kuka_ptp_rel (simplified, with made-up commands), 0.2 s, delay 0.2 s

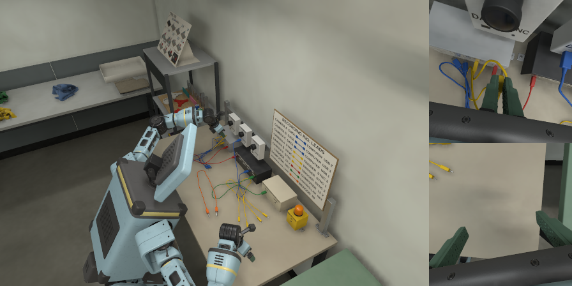R joints 129 92 -71 137 97 -89 31, 385 -372 148, 33 9 -94, 26 -97 0, 110. L joints 145 50 -105 77 89 -71 30, 687 388 161, 46 2 -89, 5 -100 0, 9. Torso joints 303. Base. Camera 12 -962 1310, 32 71 -63, 89 -44 -4

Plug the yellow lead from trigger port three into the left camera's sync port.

R: PTP_REL {A1 0.14, A2 -0.04, A3 0.14, A4 -0.01, A5 0.14, A6 -0.16, A7 0.05}
L: PTP_REL {A1 0.47, A2 -2.72, A3 -1.67, A4 -4.92, A5 5.05, A6 -5.96, A7 -0.86}
L: GRIP(0.0)
SET_torso({t1 -0.9})
